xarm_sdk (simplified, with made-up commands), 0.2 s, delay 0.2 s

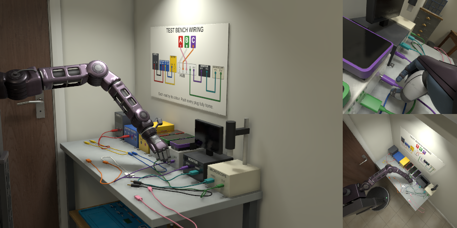R -47 -719 39, 9 -30 -95, -96 -28 0, 8, tips 12 24 105, 13 54 106, 6 36 62, -9 34 55, -19 34 49. Base. Camera -1514 -351 523, 95 -25 -19, -26 -97 0
arm.set_servo_cartesian([-46.5, -719.0, 38.9, -180.0, -18.0, -74.0])
arm.set_gripper_position(87)
arm.move_thumb(12.5, 24.5, 104.6)
arm.move_index(13.2, 54.1, 105.5)
arm.move_middle(5.5, 36.5, 61.8)
arm.move_ring(-8.6, 34.2, 54.6)
arm.move_little(-18.6, 33.6, 48.9)
base.move(0.0, 0.0, 0.0)

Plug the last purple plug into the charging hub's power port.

arm.set_servo_cartesian([-46.4, -719.0, 39.0, -180.0, -18.0, -74.0])
arm.set_gripper_position(0)
arm.move_thumb(12.6, 31.6, 104.6)
arm.move_index(13.7, 45.5, 105.7)
arm.move_middle(5.5, 36.5, 62.3)
arm.move_ring(-8.6, 34.0, 54.6)
arm.move_little(-18.0, 33.1, 49.4)
base.move(0.1, -0.1, 0.0)
